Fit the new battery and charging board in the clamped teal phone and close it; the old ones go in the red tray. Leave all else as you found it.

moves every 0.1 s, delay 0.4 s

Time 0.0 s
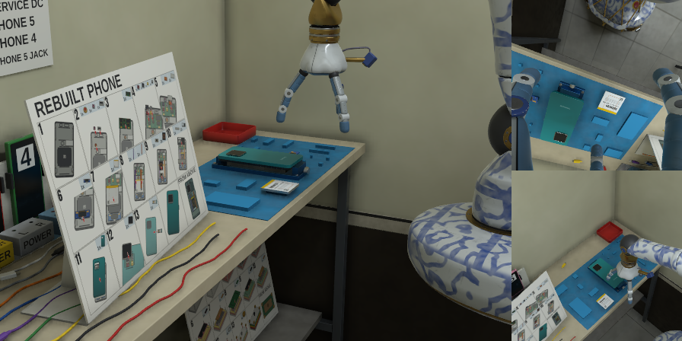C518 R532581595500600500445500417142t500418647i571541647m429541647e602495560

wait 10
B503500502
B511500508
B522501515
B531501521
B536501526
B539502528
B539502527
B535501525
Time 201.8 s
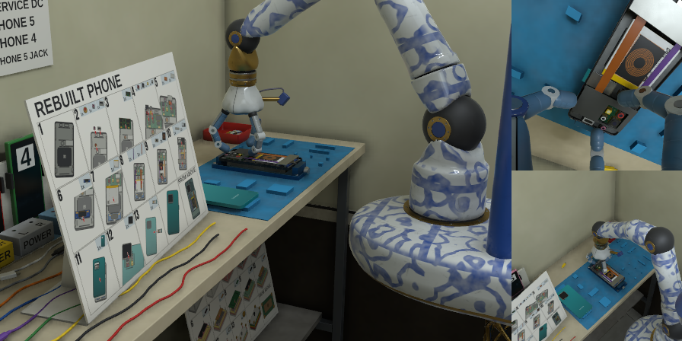C518 R492608630500600503456502410055t500466634i531518637m468519637e556507595

R499494493t500491510i508504510m492504510
R496492485t500486510i512507510m488507510
R493492475t500483507i515509506m485508506
R491493466t500483502i516509502m485509502
R489494458499500500500t500481500i516510500m484509500
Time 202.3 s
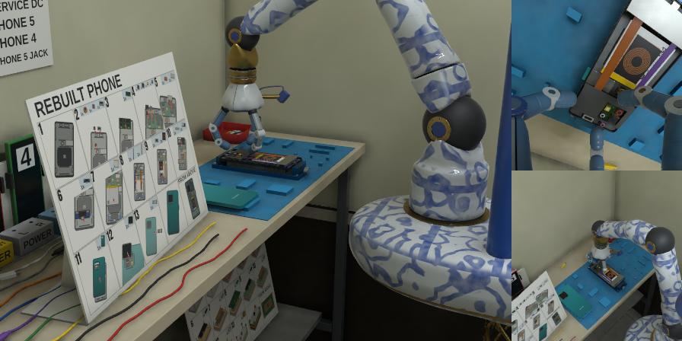C518 R492606629500600503456502410057t500464638i532519638m468519639e556506594

R487497454t500481500i515509500m485509500
R486498452t500487500
R487500451499499500500i506503500
R487502451
R487503452
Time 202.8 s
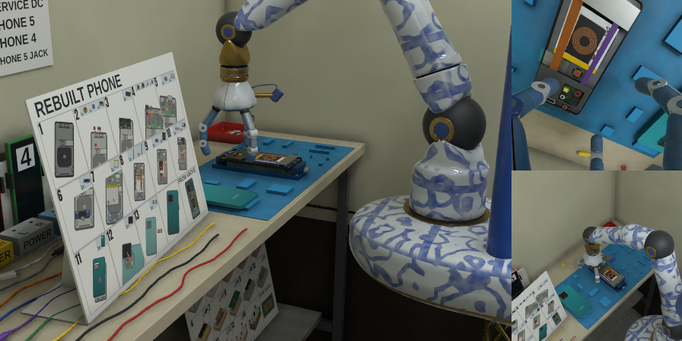C518 R487603612500600502456502410109t500438646i554531647m446531647e557504588

R487505453
R488507457
R490508466499500500500
R493509475
R496510484
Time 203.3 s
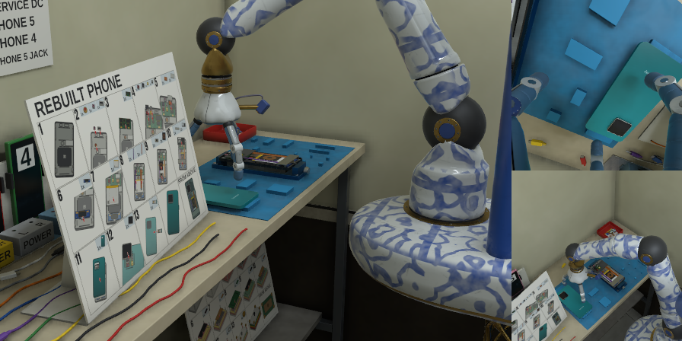C518 R480604586500600502457502410127t500428646i562536647m438536647e553504581

R499508491
R500504497
hold
hold
R500506501499499500500
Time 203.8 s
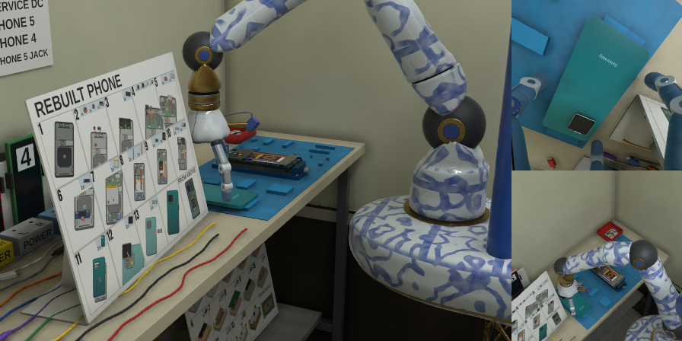C518 R475609571500600501457501410127t500428646i562536647m438536647e546506576

R500512501
R500511501
R500507500
hold
R500501500
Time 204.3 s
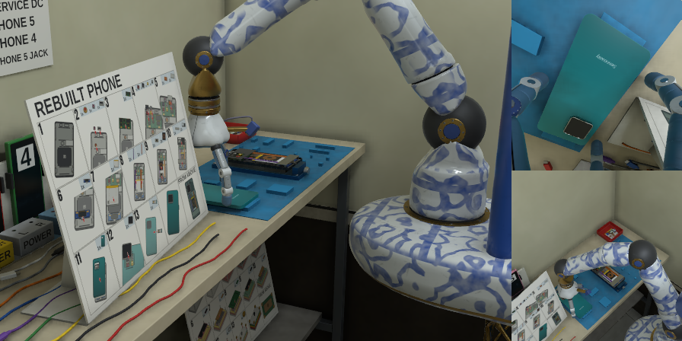C518 R475611571500600500457500410127t500428646i562536647m438536647e546507577

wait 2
Rt500507500i495497500m504498500
Rt500513500i491495500m509495500
Rt500513500i490494500m509494500
Ri490494500m509494500
Rt500496500i499499500m501499500
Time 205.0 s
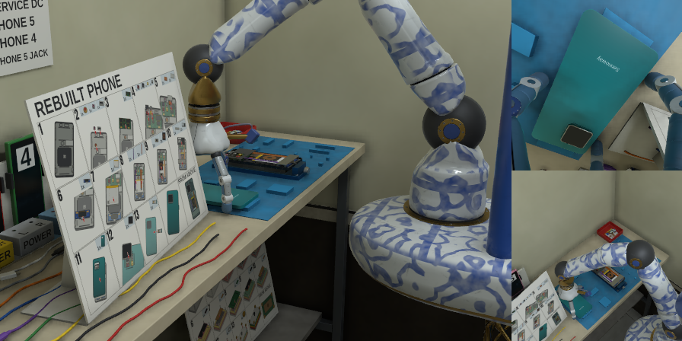C518 R475614571500600500457500410127t500428646i562536647m438536647e544508577

Rt500500501i497497501m504496501
Rt500506501i494495501m508493501
Ri490494501m511493501
R501499500t500510501i487492500m513492500
R501497500t500512500
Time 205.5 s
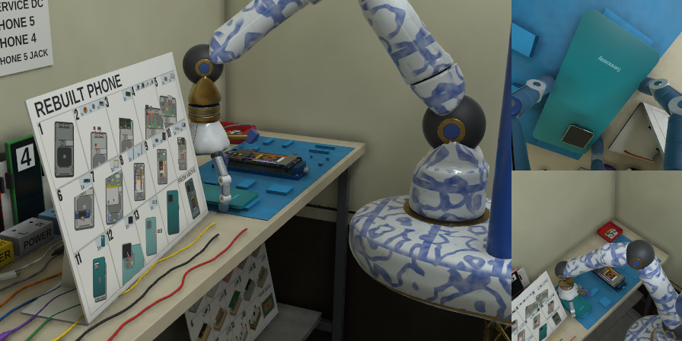C518 R475614571500600500457500410110t500436646i552531647m446533647e544508577

R501492501t500513500i491492499m508493499
R501487503i494491499m503494499
R505483511t500512501i495489500m502493500
R511482522
R517483533i496488500m503492500
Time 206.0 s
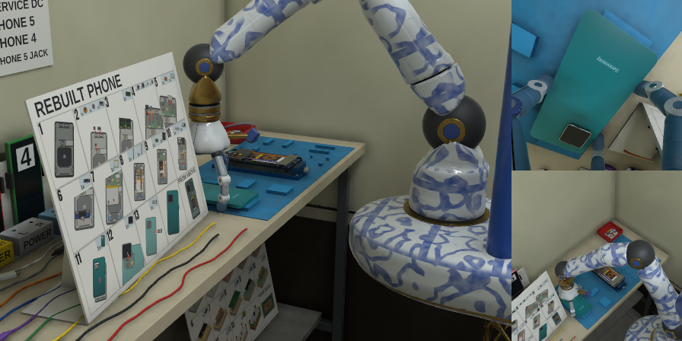C518 R475613571500600500457500410100t500435647i546530647m454529647e544508577

R521487540500500500500
R523491545
R524494547i496489499m501493500
R524497548
R524499547
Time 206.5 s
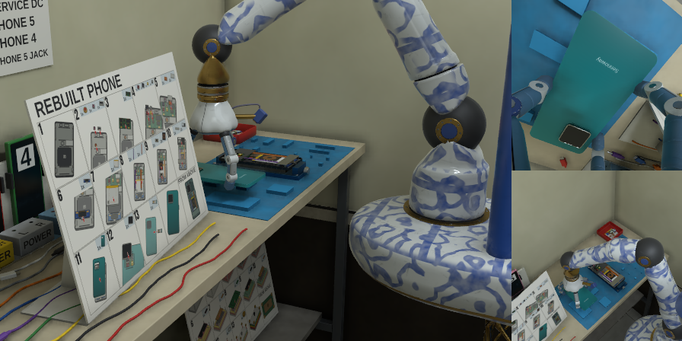C518 R480605580500600500457500409100t500435646i547529647m454529647e552504579

R522501542500501500500
R518503535m500492500
R513505526
R509507517
R505505509
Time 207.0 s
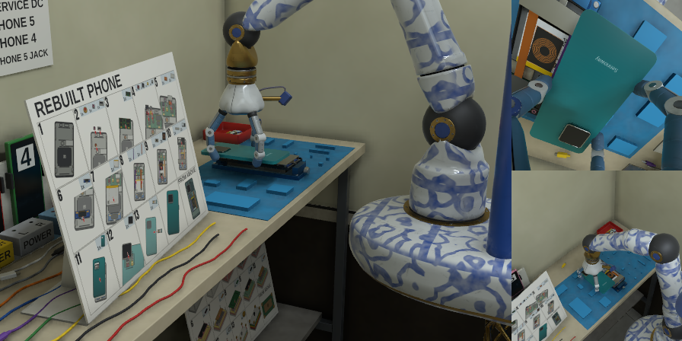C518 R493602605499600500457500409100t500434646i547528647m454528647e562500583

hold
R500500500501500500500
hold
hold
R500505500501499500500
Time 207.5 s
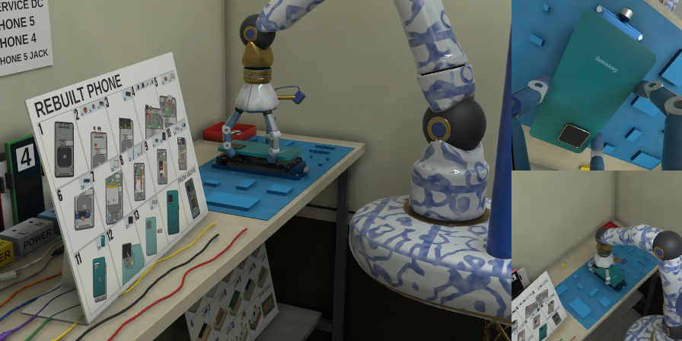C518 R500605617499600500457499410101t500434646i547528647m453528647e564501587

R501510500501498500500
R501509500501498500500
R500506500
hold
hold
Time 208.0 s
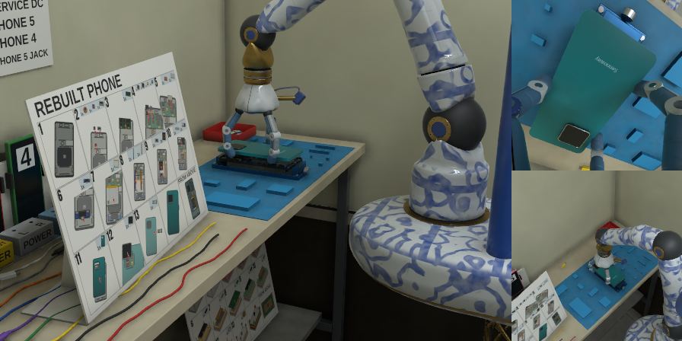C518 R500606617499600501457501410101t500434646i547528647m453528647e563501587

hold
Rt500510501i497494500m501496500
Rt500503500i499497500m500498500
Rt500499500i501500500m499500500
Rt500499500i501500500m499501500
Rt500499500i502501500m498501500
Rt500499500i503501500m497501500
Rt500496500i507503500m493503500
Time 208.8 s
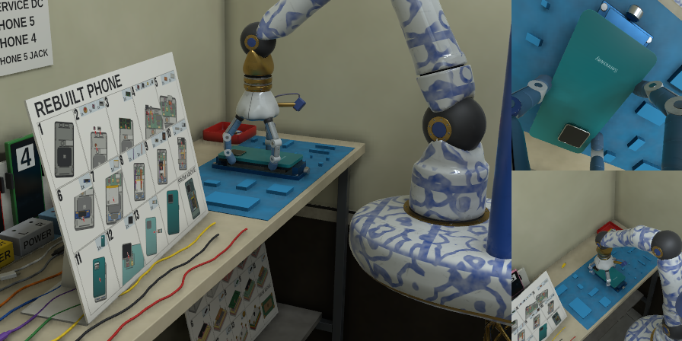C518 R500609617499600502459501409102t500433646i547529647m453528647e562501587

Rt500493500i513506500m488506500
Rt500495500i512506500m488507500
Rt500500501
hold
Rt500503500m498501499
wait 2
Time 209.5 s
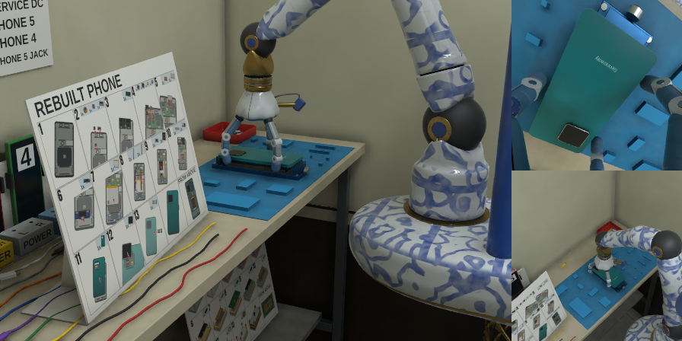C518 R500609617499600502459501409124t500425646i559535647m442534647e562501587

R500498500
R500491500
R501484502
R503486508499501500500
R505491513499502499500
R504496510499502499500
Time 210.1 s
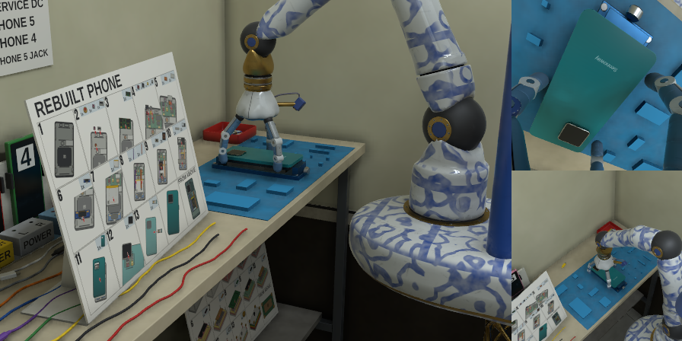C518 R500608617499600502459501409128t500428646i562536647m438536646e563501587

hold
hold
hold
Rt500509502i494496501m506496501
hold
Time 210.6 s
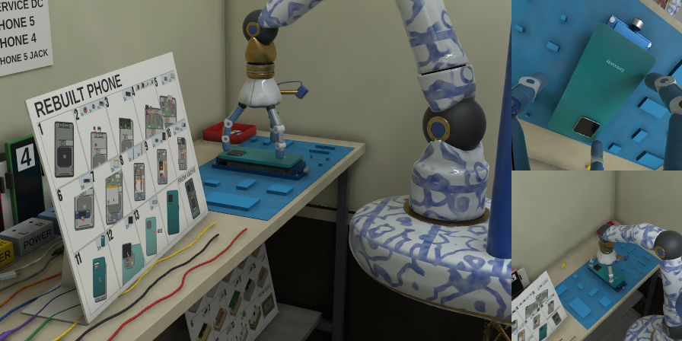C518 R502603621500600501457500410128t500428646i562536647m438536646e565500587

Rt500509502i494496501m506496501
Rt500509501i494496501m506496501
R500500500t500509501i494496501m506496501
Rt500509501i494496501m506496501
Rt500509501i494496501m506497501
Rt500509500i494496500m506497500
Rt500509500i494497500m506497500
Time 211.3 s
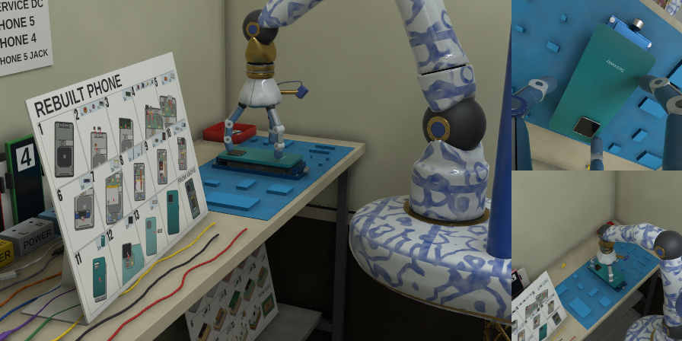C518 R502603621500600501457501410110t500439649i555532648m444532647e565500587

Rt500509500i494497500m506496500
Rt500509499i494497500m506496500
Rt500509499i494497500m506496500
R500501500t500507499i494496500m506497500
R500504501t500506498i494496499m506497499
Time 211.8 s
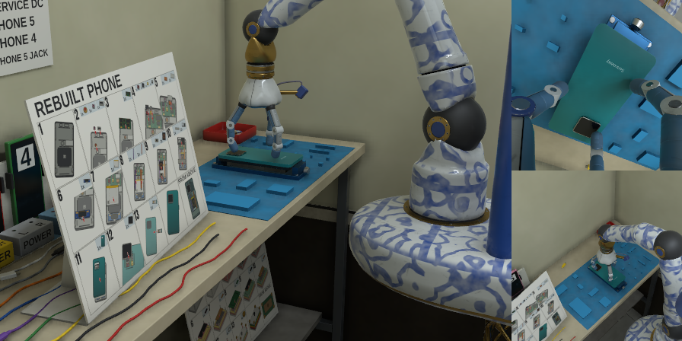C518 R502603621500600501457501410087t500453649i546526649m453527648e565500587

R500507501i494496499m506497499
R501508501i494497499m506497499
R501507500t500501499i494497499m506497499
R501509500i494497499m503498500
R502511500i494497499
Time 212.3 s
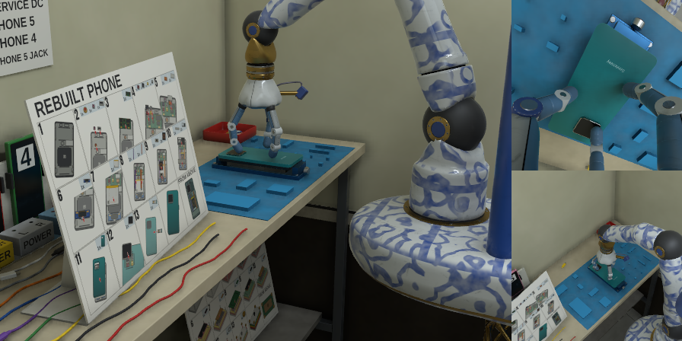C518 R502604621500600501457501410066t500465648i538522649m462522648e564501587

R502512500i494497499
R502513501i496498499
R502513501
Rm502499501
R501510501
